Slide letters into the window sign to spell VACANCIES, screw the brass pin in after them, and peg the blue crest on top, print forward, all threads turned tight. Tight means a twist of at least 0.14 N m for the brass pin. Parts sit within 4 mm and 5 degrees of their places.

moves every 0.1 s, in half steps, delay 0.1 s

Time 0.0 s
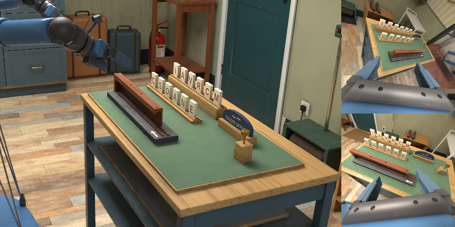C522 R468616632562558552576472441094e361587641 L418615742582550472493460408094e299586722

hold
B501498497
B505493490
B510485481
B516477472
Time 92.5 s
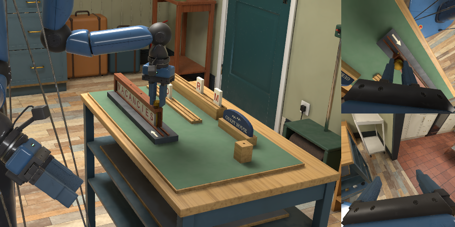C522 R464624456580558488506472404094e399596541 L500650639500600499419500558024e420595636

L497504500502610501500
L497504500502610501500
L496504502502612501500
L496504502502610501500
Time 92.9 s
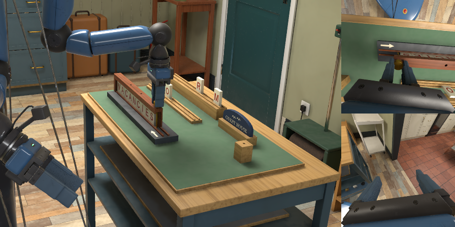C522 R464624456580558488506472404094e399596541 L500650639500600500489500599024e420595636

L496504502502610501500
L496504502502610501500
L496504502501610498500
L495504503501610498500
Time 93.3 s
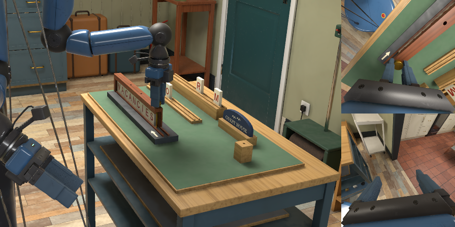C522 R464624456580558488506472404094e399596541 L500650639501600499566500575024e420595636

L495504503502610501500
L496504505503610500500
L496504505503610500500
L497504503503610500500
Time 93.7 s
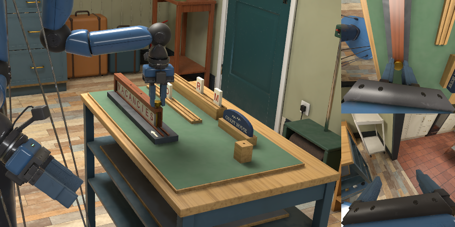C522 R464624456580558488506472404094e399596541 L499650639500600499600500502024e419595636

L497504503503610500500
L499504504500610500500
L499504504500610500500
L499504504501610498500
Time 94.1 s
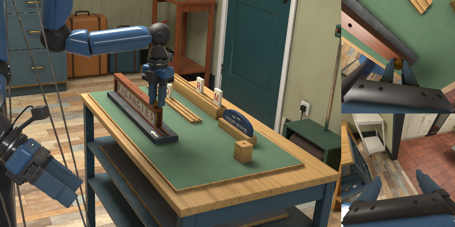C522 R464624456580558488506472404094e399596541 L499650639500600499569499427024e419595636

L499504504501602498500
L500504503500564500500
hold
hold
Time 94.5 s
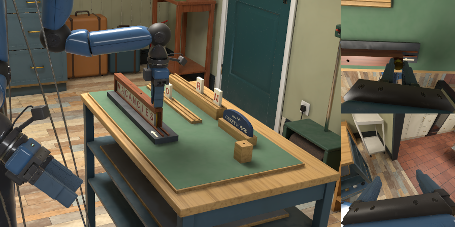C522 R464624456580558488506472404094e399596541 L499650639500600499527499404024e419595636

hold
L500504503500502500510
hold
hold
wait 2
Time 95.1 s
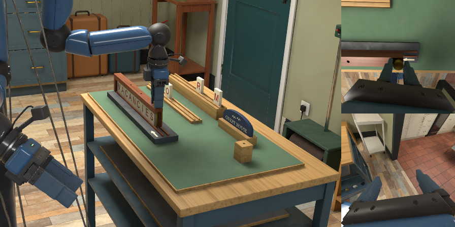C522 R464624456580558488506472404094e399596541 L499650639500600499526499403034e419595636

hold
L498498499500476500500
L498498499500432500500
L500500500502402501500
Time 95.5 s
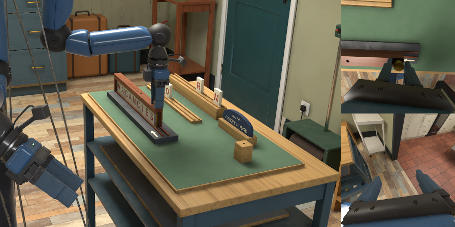C522 R464624456580558488506472404094e399596541 L499650639500600499540499409034e419595636

L500500500502394501500
L500500500500392500500
L500500500500392500500
L500500500500392500500
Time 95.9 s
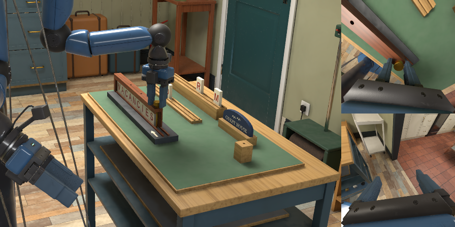C522 R464624456580558488506472404094e399596541 L499650639500600500594500467034e419595636

L500500500500392500500
L500500500500392500500
L500500500500392500500
L500498500500392500500
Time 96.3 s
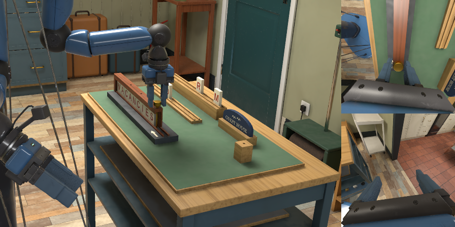C522 R464624456580558488506472404094e399596541 L499650639500600500588500548034e419595636

L500498500500392500500
L500500500500392500500
L500500500500392500500
L500500500500392500500
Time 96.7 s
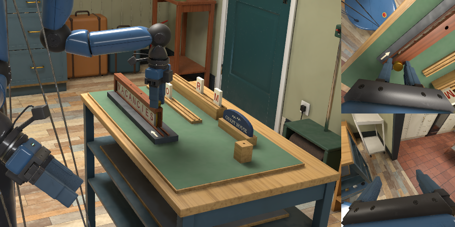C522 R464624456580558488506472404094e399596541 L499650639500600500524500597034e419595636

L500500500499392502500
L499500502499392502500
L499500502500392500500
L500500500500394500500
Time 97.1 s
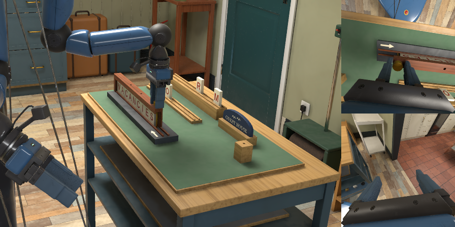C522 R464624456580558488506472404094e399596541 L499650640499600500444500583034e420595636

L500500500500394500500
L500498500500392500500
L500498500500392500500
L500500500500392500500
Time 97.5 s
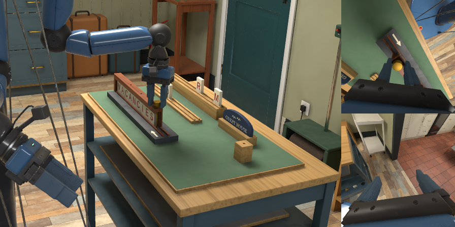C522 R464624456580558488506472404094e399596541 L499650639500600500403500525034e420595636

L500500500500392500500
L500500500500392500500
L500500500500392500500
L500500500500392500500
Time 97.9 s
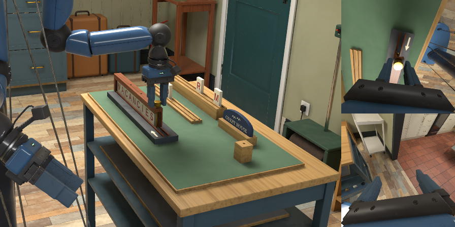C522 R464624456580558488506472404094e399596541 L499650639500600499423500437034e419595636

L500500500500392500500
L500500500500418500500
L500500500500462500500
hold
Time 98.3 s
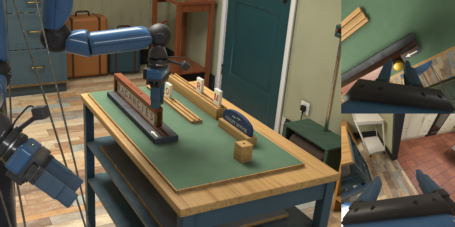C522 R464624456580558488506472404094e399596541 L499650639500600499480500402034e419595636

hold
L498498499500500500466
hold
L500500500
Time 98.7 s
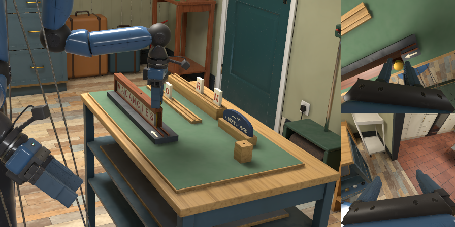C522 R464624456580558488506472404094e399596541 L499650639500600499481500402034e419595636

hold
hold
hold
L502500501500526500500
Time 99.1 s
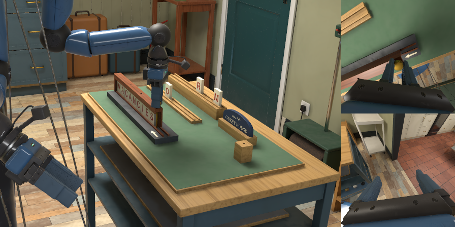C522 R464624456580558488506472404094e399596541 L499650639500600499481499402024e419595636

L500500500500570500500
L500500500500598500500
L500500500500606500500
L500500500500608500500
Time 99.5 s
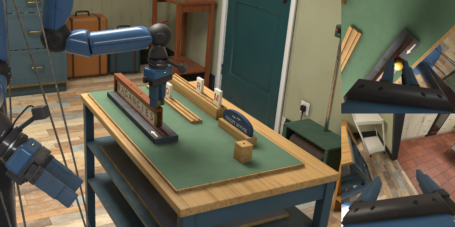C522 R464624456580558488506472404094e399596541 L499650639500600499432499427024e419595636

L500500500500608500500
L498500499500608500500
L498500499500608500500
L498500499500608500500
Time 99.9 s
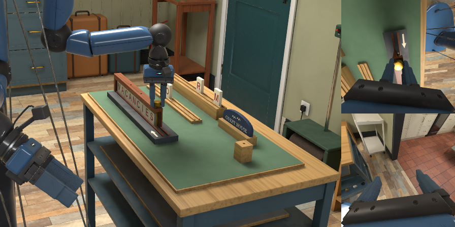C522 R464624456580558488506472404094e399596541 L499650640500600500401500511024e420595636

L498500499498608499500
L496500499498608499500
L496500499500608500500
L496500499500608500500
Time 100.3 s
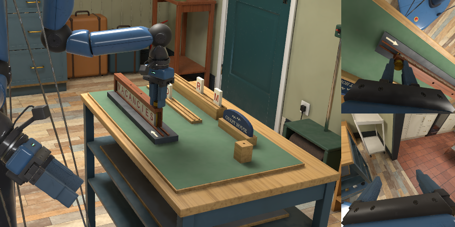C522 R464624456580558488506472404094e399596541 L500650639500600500441500581024e420595636

L496500499500608500500
L494498501500608500500
L494498501500608500500
L494498501500608500500
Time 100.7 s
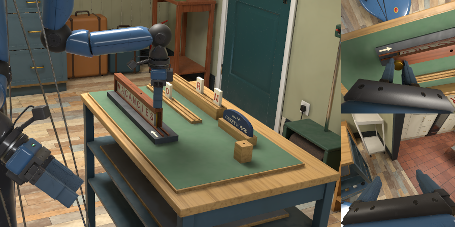C522 R464624456580558488506472404094e399596541 L500650639500600500510500599024e420595636

L496498502502608501500
L496498502502608501500
L495498503500608500500
L495498503500608500500
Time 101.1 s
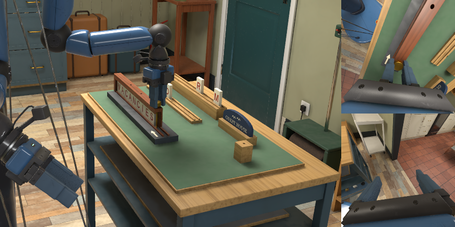C522 R464624456580558488506472404094e399596541 L500650639500600499581500559024e420595636

L496498505503608500500
L496498505503608500500
L497498503501608498500
L499498504501606498500
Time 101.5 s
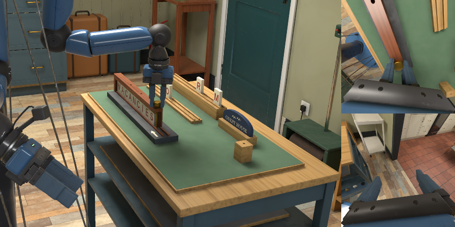C522 R464624456580558488506472404094e399596541 L499650639500600499595500470024e419595636

L499498504501606498500
L499498504501608498500
L499498504501608498500
L500498503501584498500
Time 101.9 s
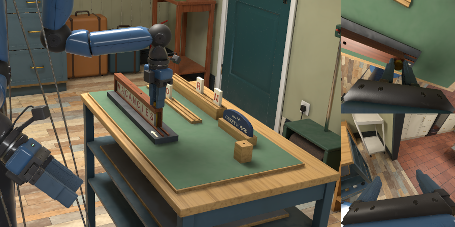C522 R464624456580558488506472404094e399596541 L499650639500600500542500409024e419595636

L500498503500540500500
hold
hold
L500498503501498498510
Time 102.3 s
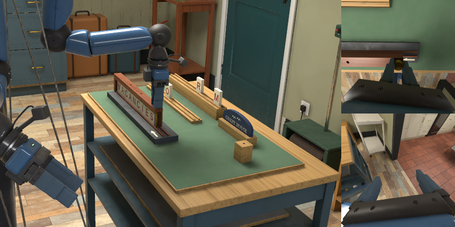C522 R464624456580558488506472404094e399596541 L499650639499600500525500403024e420595636

hold
hold
hold
L500500500500492500500
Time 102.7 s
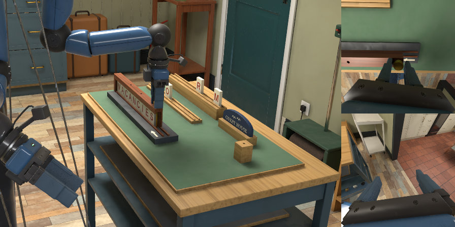C522 R464624456580558488506472404094e399596541 L499650640500600500526500403034e419595636

L500500500500454500500
L500500500500412500500
L500498500500396500500
L500498500500392500500
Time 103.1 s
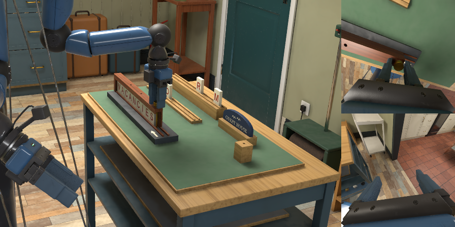C522 R464624456580558488506472404094e399596541 L499650639500600500573500432034e419595636

L500500500500392500500
L500500500500392500500
L500500500500392500500
L500500500500392500500
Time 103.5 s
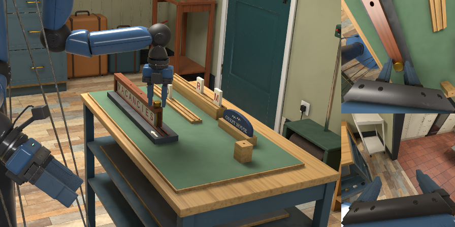C522 R464624456580558488506472404094e399596541 L499650639500600500600500508034e419595636

L500500500500392500500
L500500500500392500500
L500500500500392500500
L500498500500392500500
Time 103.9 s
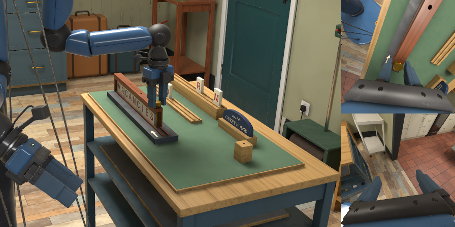C522 R464624456580558488506472404094e399596541 L499650639500600500561500579034e419595636

L500498500499392502500
L500500500500394500500
L500500500500392500500
L497500500500392500500
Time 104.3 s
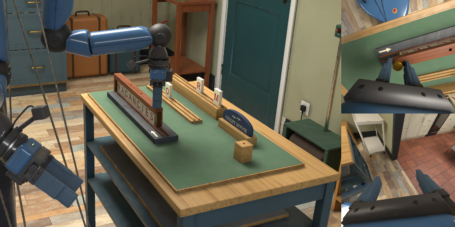C522 R464624456580558488506472404094e399596541 L499650639500600500482500598034e420595636

L499500502500392500500
L500500500500392500500
L500498500500392500500
L500498500500394500500
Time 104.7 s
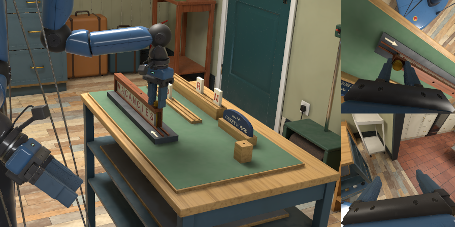C522 R464624456580558488506472404094e399596541 L499650639500600500421500561034e420595636

L500500500500394500500
L500500500500392500500
L500500500500392500500
L500500500500392500500
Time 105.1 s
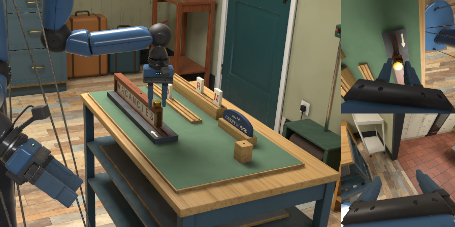C522 R464624456580558488506472404094e399596541 L499650639500600500404499473034e420595636

L500500500500392500500
L500500500500392500500
L500500500500392500500
L500498500500400500500
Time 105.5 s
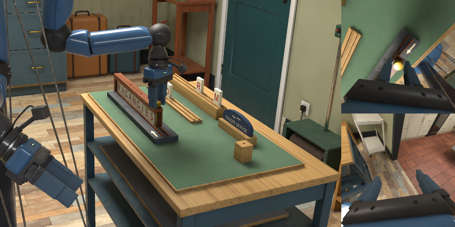C522 R464624456580558488506472404094e399596541 L499650639500600499455499411034e420595636

L500498500500438500500
hold
hold
L500500500500500500466
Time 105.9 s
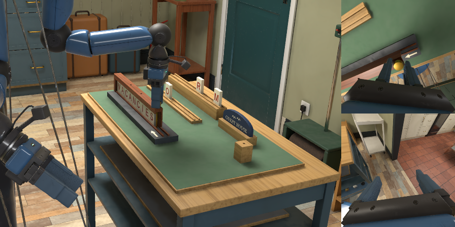C522 R464624456580558488506472404094e399596541 L499650639500600499481499402034e420595636

hold
hold
hold
L499500502501508498500
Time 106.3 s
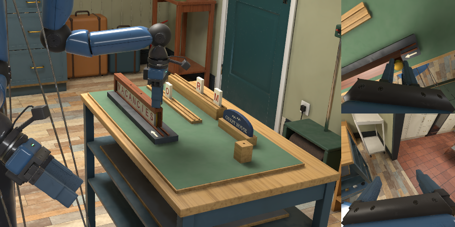C522 R464624456580558488506472404094e399596541 L499650639500600499481499402024e420595636

L499500502501546498500
L499500502500588500500
L500500500500604500500
L500500500500608500500
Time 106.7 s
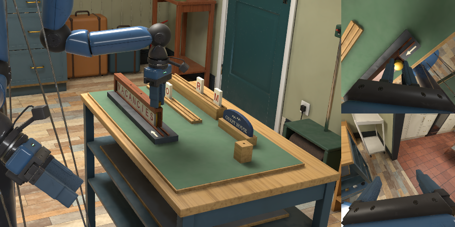C522 R464624456580558488506472404094e399596541 L499650639500600499432500427024e419595636

L500500500500608500500
L500500500501608498500
L497500500501608498500
L497500500500608500500
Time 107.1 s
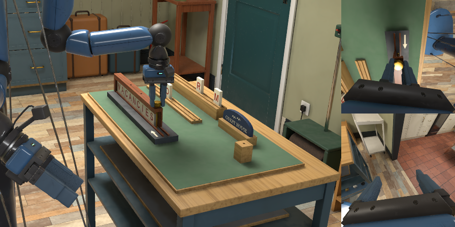C522 R464624456580558488506472404094e399596541 L499650639500600500400500501024e420595636

L497500500500608500500
L497500500500608500500
L497500500500608500500
L497500500500608500500
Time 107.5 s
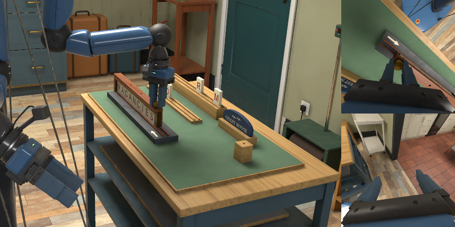C522 R464624456580558488506472404094e399596541 L499650639500600500434500575024e420595636

L497500500500608500500
L497500500500608500500
L496500502500608500500
L496498502500608500500
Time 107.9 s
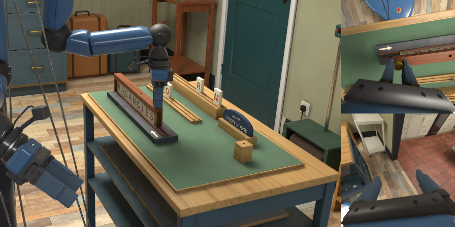C522 R464624456580558488506472404094e399596541 L500650639500600500511500599024e420595636

L496498502500608500500
L496498502500608500500
L496498502500606500500
L496498502500606500500
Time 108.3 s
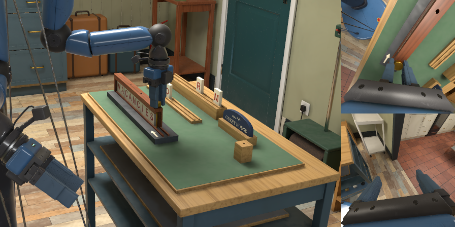C522 R464624456580558488506472404094e399596541 L499650639500600500574500567024e419595636

L497498503502608501500
L497498503502608501500
L497498503501608498500
L497498503501608498500
